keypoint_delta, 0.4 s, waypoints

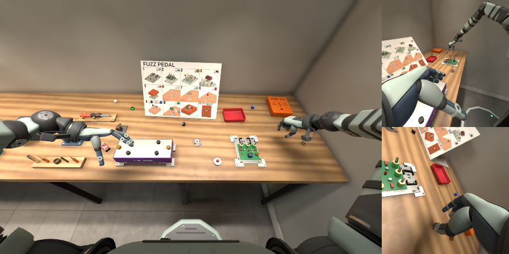R 432 551 403, 1 100 0, -42 1 91, 20, tips 12 17 104, 13 62 105, 6 36 63, -8 34 56. L -239 419 224, 51 66 -56, -74 1 -67, 81, tips 13 10 103, 18 -89 104, 3 -89 105, -11 -90 102. Base. Head 0 52. Camera 644, 0 78 62, 100 0 0

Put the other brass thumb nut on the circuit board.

R590522561481501492517501508t500500500i500500500m500500500r500500500 L500500500 B500500500 E500500
